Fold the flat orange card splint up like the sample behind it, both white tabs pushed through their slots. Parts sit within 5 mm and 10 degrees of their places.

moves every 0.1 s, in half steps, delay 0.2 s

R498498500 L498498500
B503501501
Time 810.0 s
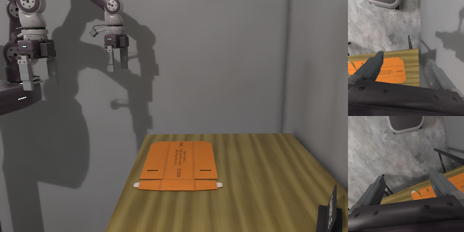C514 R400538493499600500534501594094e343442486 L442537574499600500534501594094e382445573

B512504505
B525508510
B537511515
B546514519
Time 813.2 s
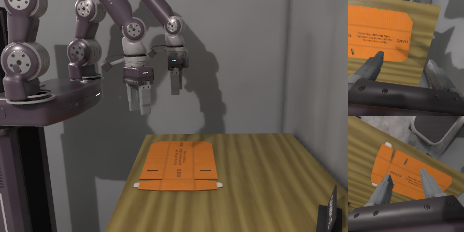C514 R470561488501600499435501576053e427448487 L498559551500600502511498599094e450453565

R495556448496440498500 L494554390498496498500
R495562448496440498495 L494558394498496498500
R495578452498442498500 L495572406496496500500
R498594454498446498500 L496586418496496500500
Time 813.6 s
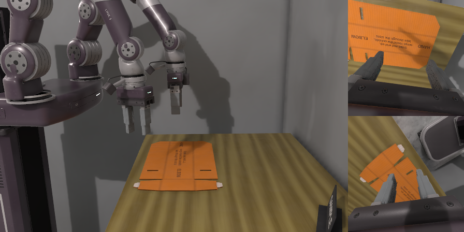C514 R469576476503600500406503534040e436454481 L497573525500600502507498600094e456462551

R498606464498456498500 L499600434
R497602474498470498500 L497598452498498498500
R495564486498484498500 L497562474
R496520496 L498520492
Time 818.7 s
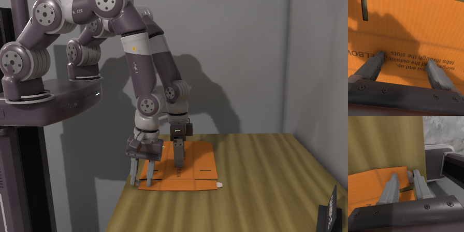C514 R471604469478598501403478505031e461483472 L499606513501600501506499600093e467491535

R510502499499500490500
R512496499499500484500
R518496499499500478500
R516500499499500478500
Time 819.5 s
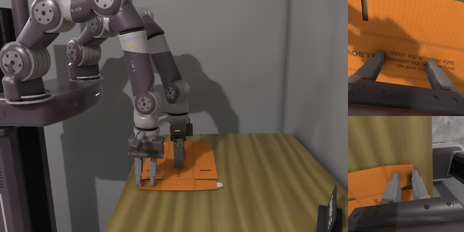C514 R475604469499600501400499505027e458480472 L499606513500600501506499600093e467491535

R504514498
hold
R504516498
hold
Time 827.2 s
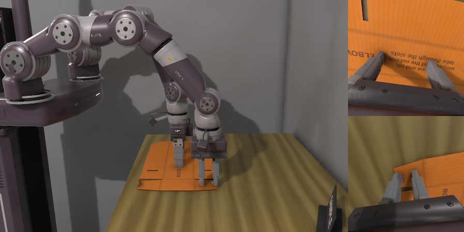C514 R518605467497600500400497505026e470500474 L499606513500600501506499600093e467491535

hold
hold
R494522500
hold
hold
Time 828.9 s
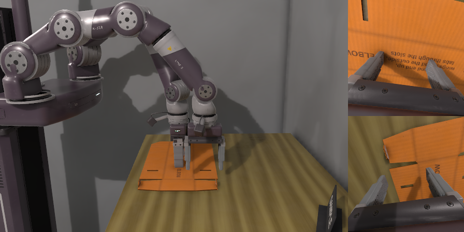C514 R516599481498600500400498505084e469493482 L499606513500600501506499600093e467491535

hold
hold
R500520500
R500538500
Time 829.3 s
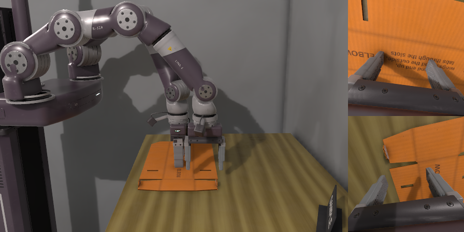C514 R516599481498600500400498505084e469493482 L499606513500600501506499600093e467491535

R500538500
R502528500
R502522500
R500522500500498500492
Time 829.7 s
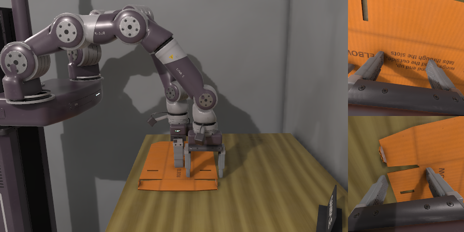C514 R516606481497600500400497505085e470498482 L499606513500600501506499600093e467491535

R498522498
R496522498
R498522498500500496492
hold
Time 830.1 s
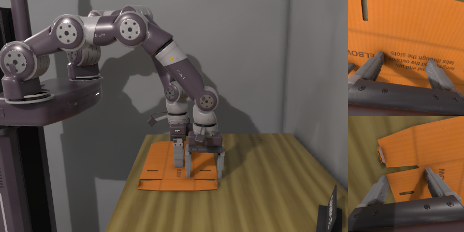C514 R516606481496600500400496505080e470499482 L499606513501600501506499600093e467491535

R500522498500500496492
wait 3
R498520498499500490500
R498516498499500482500
R496514498499500476500
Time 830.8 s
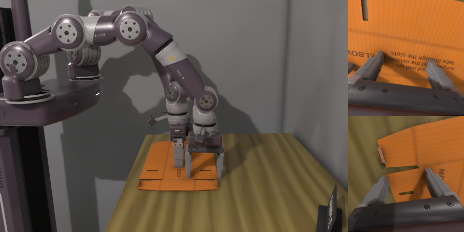C514 R516606481497600500400497505079e470498482 L499606513501600501506499600093e467491535

R496512498499500476500
R494512498499500476500
R494510498499500474500
R494510498499500474500
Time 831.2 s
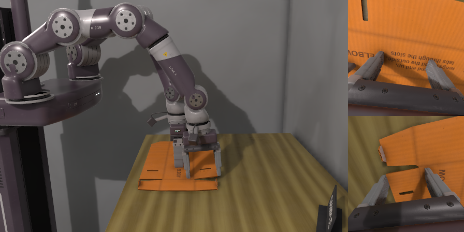C514 R515604481514599499401514505079e467491482 L499606513501600501506499600093e467491535

R494510500499500474500
R494510500499500474500
R494512500499500480500
R498518500500500502492
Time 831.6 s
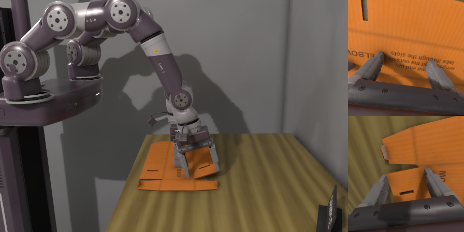C514 R515603481529596499404529504078e464487483 L499606513501600501506499600093e467491535

R502524498501500522500
R504526498502500530500
R500522500502500532512 L498524504
R500516500502500534500
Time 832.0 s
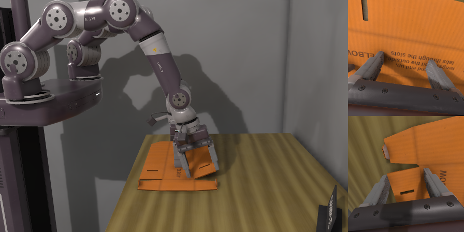C514 R516603481521598499402521505073e466490482 L499606513500600501506499600093e467491535

R500512500502500532500
R496504500501500520500
R492498500
R492494500500500500500
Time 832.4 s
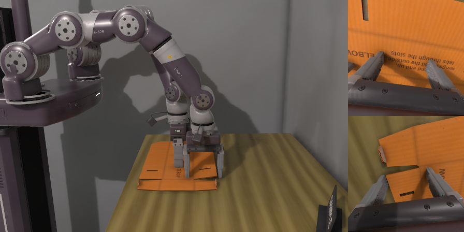C514 R515606481494600500400494505084e470498482 L499606513500600501506499600093e467491535

R494488500
R494482500500500504500
R494478500500500506500
R492474500500500506500
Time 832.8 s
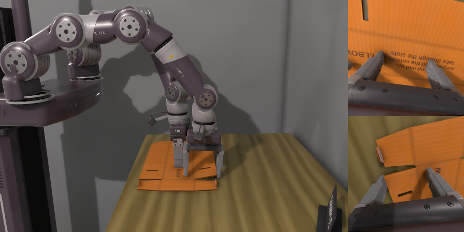C514 R514604481494600500400494505086e470496482 L499606513500600501506499600093e467491535

R488468501500500508500
R484468501
R480468501
R474470501
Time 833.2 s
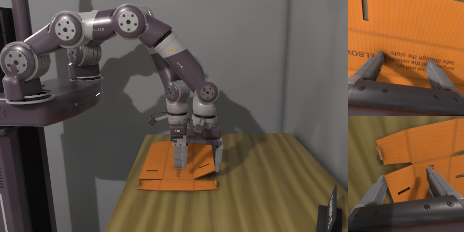C514 R513598481489599500401489505086e468492482 L499606513500600501506499600093e467491535

R470472502
R462474502500500500500
R456478502500500498500
R450486503500500496500
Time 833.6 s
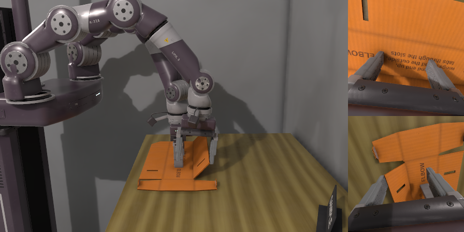C514 R508592481490599500401490505086e465484483 L499606513500600501506499600093e467491535

R446494503500500494500
R444502503500500494500
R448510503500500496500
R458514502500500498500
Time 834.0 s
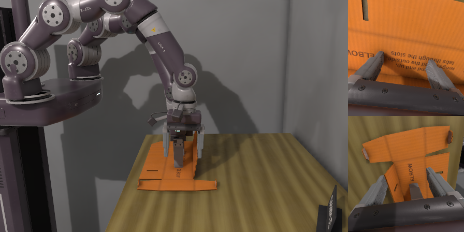C514 R498589481496600500400496505086e458475483 L499606513500600501506499600093e467491535

R464512502500500498500 L498524504504498500500
R464496502
R458480502
R442498503
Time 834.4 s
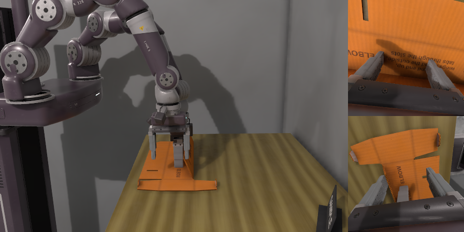C514 R490590482501600500400501505086e455472483 L499606513500600501506499600093e467490535

R446524501500500500500
R462550500
R482560501
R496540500
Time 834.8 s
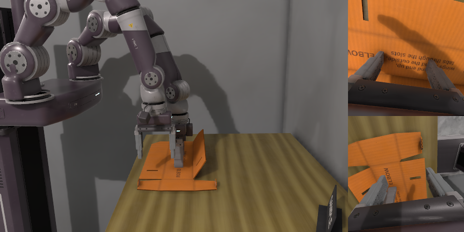C514 R478594482501600500400501505084e454472483 L499606513500600501506499600093e467491535

hold
hold
R500500500
R502504500
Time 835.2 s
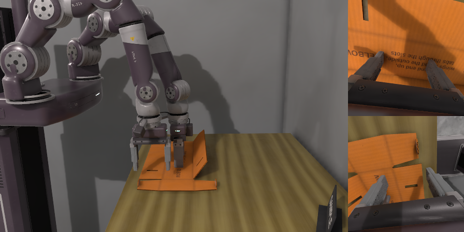C514 R478599482500600500400500505084e456475483 L499606513500600501506499600093e467491535

R502520500
R500534500502500502500
R498534500
R500526500500500500500
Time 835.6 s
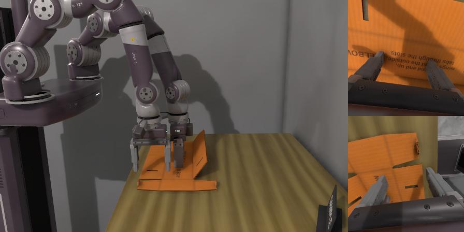C514 R477602482500600500400500505084e458479483 L499606513500600501506499600093e467491535

R502518500
R502518500500500500492
R504518500
R504518500
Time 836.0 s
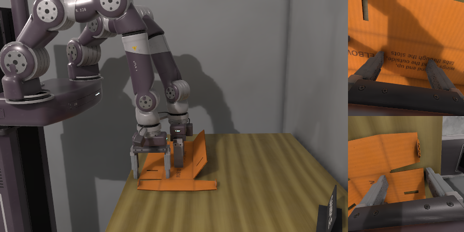C514 R477606482501600500400501505083e459481483 L499606513500600501506499600093e468491535

R502518500500500506492
hold
hold
hold
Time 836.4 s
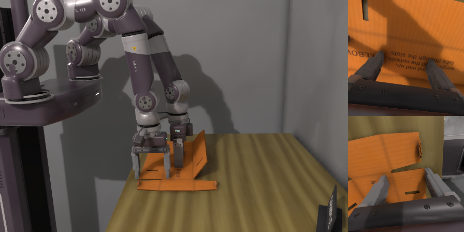C514 R478606482502600500400502505079e459481483 L499606513501600501506499600093e468491535

hold
hold
R504514500501500512500
R504510500501500520500
R504508500503500524500
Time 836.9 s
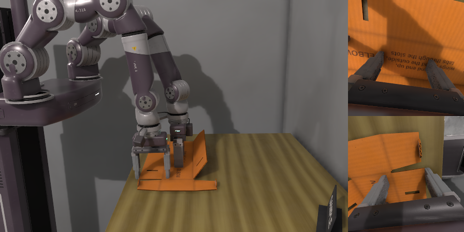C514 R478606482501600500400501505079e459481483 L499606513500600501506499600093e467491535

R506508500503500524500
R506506500501500526500
R506506500501500528500
R508504500501500528500
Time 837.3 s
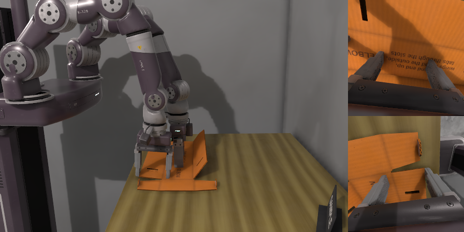C514 R478604482488599501401487505079e461483483 L499606513501600501506499600093e467491535

R508504500501500528500
R508504500501500528500
R508506500501500522500
R504514500500500500500
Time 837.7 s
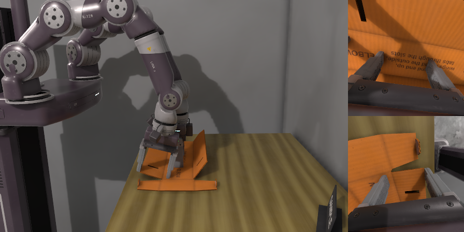C514 R479602482470595502405470505078e465487482 L499606513500600501506499600093e467491535

R500522500499500478492
R498522500498500470500
R498518500498500470510
R500516500498500470508
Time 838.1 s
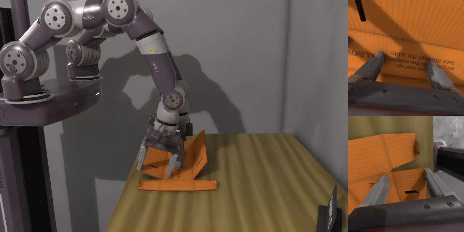C514 R478603482479598501402479505077e462483483 L499606513501600501506499600093e468491535

R502508500498500470500
R504506500499500482500
R508498500
R510494499500500500500
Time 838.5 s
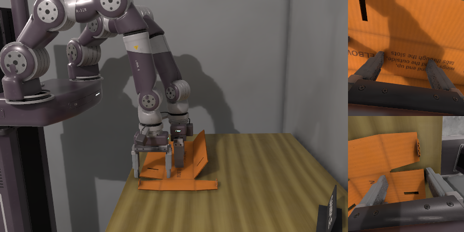C514 R478605482502600500400502505084e458480483 L499606513500600501505499600093e467491535

R508490500500500498500
R506482500
R508476500500500496500
R512472499500500494500
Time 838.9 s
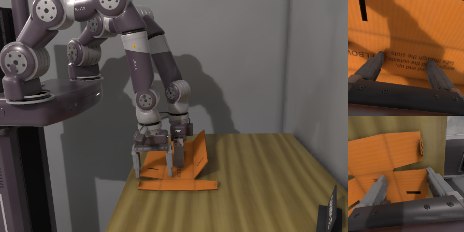C514 R479603482504600500400504505085e458479483 L499606513500600501505499600093e467491535

R514470499500500492500
R518466499
R522468499
R530468498
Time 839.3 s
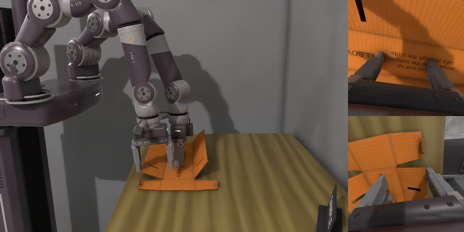C514 R480598482508600500400508505085e454474483 L499606513500600501505499600093e467491535

R530474498
R536476498
R540482498500500504500
R546488498500500506500
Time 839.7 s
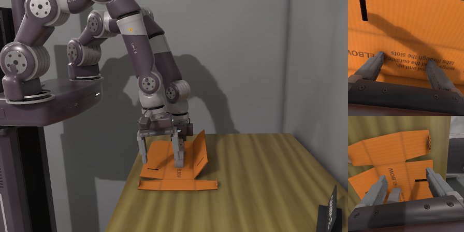C514 R487592482509600500401509505084e453471483 L499606513500600501505499600093e467491535

R548496497500500508500
R550502495501500510500
R546506496500500508500
R538510498500500506500
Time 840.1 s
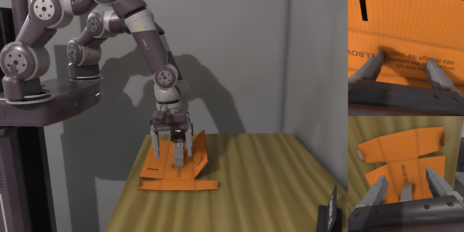C514 R497589481504600500400504505084e458475483 L499606513500600501505499600093e467491535

R528508499500500504500
R516486499
R506464500
R502470500
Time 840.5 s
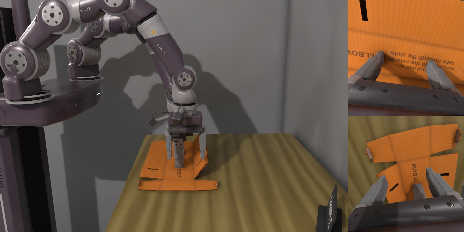C514 R504591481498600500400498505084e461478483 L499606513500600501505499600093e467491535

R500490500
hold
hold
R472512501500500500504
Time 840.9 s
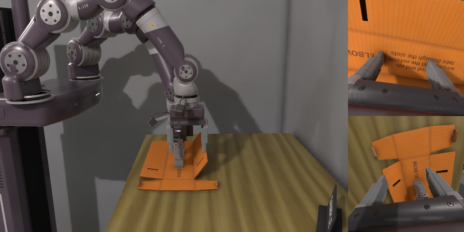C514 R504586481499600500400499505084e459476483 L499606513500600501505499600093e467491535

R446522503
R436526503
R434526503500500500497
R436524503
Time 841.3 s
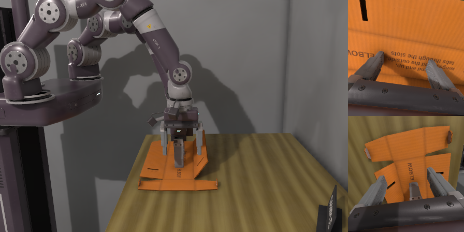C514 R497589481500600500400500505088e457474483 L499606513500600501505499600093e467491535

R438526503500500502497
R444534503
R456538502
R474526501500500500500
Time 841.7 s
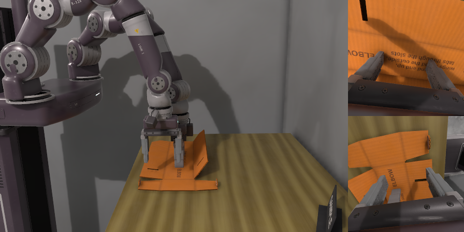C514 R482595482499600500400499505084e455474483 L499606513500600501505499600093e467491535

hold
hold
hold
hold
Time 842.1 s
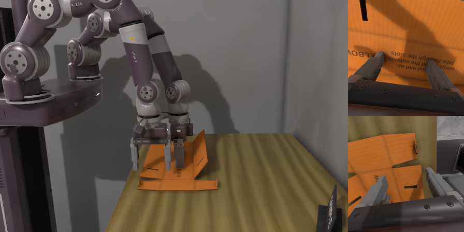C514 R478599482499600500400500505084e456476483 L499606513500600501505499600093e467491535

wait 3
R502502500
hold
R502500500
hold
R500512500502500498500
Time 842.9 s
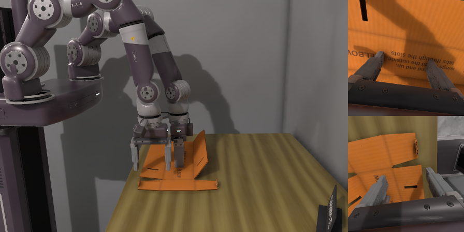C514 R478599482499600500400499505084e456476483 L499606513500600501505499600093e467491535

R498534498502500494500
R504536498500500492500
R510518499
R512500499
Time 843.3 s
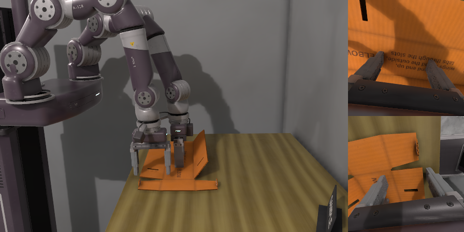C514 R478605482503600500400503505084e458480482 L499606513500600501505499600093e467491535

R510492499
R508484500500500498500
R510478499500500494500
R512474499500500492500
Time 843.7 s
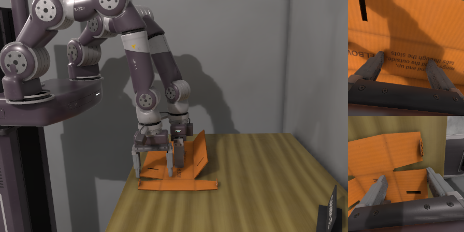C514 R479603482504600500400504505085e458479483 L499606513500600501505499600093e467491535

R514470499500500492500
R516468499500500494500
R520466499500500496500
R528466499
